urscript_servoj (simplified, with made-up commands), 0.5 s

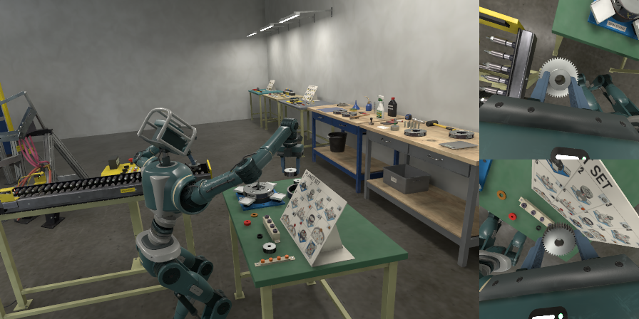R joints 138 55 -114 71 -69 114 -15, 453 -417 328, 0 1 -100, 50 -86 0, 55. L joints 147 93 -110 129 -74 100 20, 328 352 230, 34 -13 -93, -35 -94 1, 36. Torso joints 353. Base. Camera -481 -1451 819, 52 80 -29, 83 -56 -8
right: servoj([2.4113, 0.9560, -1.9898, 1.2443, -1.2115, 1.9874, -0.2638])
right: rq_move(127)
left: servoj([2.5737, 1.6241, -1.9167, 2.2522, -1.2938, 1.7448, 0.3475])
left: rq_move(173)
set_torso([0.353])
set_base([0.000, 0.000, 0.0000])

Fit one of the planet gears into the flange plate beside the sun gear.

right: servoj([2.4160, 0.9591, -1.9888, 1.2479, -1.2116, 1.9912, -0.2625])
right: rq_move(150)
left: servoj([2.5806, 1.6267, -1.9083, 2.2552, -1.2877, 1.7518, 0.3509])
left: rq_move(255)
set_base([0.092, 0.035, -0.1826])
